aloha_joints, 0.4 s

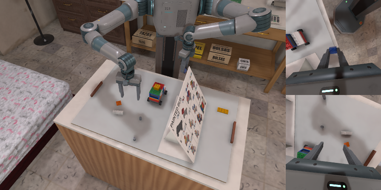R joints 90 43 -90 91 -90 90 60, 658 -282 985, 0 0 -100, -21 -98 0, 86. L joints 107 22 -109 130 -86 71 -19, 421 53 990, 0 0 -100, -83 56 0, 30. Torso joints 735. Base. Camera 1431 -167 1876, -66 -4 -75, -3 100 -2
[1.860, 0.384, -1.894, 2.268, -1.501, 1.238, -0.336, 0.24, 1.564, 0.756, -1.570, 1.596, -1.577, 1.566, 1.050, 0.67, 0.735, 0.000, 0.000, 0.000]

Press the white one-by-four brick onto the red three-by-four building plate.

[1.859, 0.384, -1.895, 2.268, -1.501, 1.238, -0.336, 0.16, 1.497, 0.785, -1.581, 1.394, -1.619, 1.500, 0.715, 0.67, 0.735, 0.000, 0.000, 0.000]
